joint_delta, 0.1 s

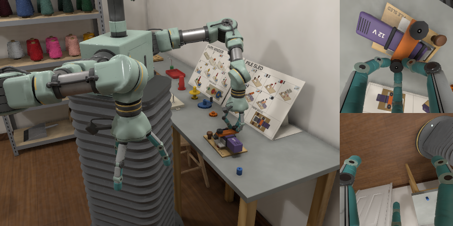R joints 7 100 5 115 -116 119 75, 328 -484 290, 0 0 -100, 0 100 0, 142, tips 0 -82 147, 71 41 147, -71 41 147. L joints 102 29 -125 104 -106 70 -120, 478 154 94, 0 0 -100, -99 -14 0, 25, tips 0 21 146, 18 -11 146, -18 -6 145. Torso joints 417. Base. Camera 648 -1016 732, -34 83 -44, 93 37 -3

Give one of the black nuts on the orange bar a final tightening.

R504499497502499502500500 L503501501501503502498504t500501500i502498500m499499500 B500500500
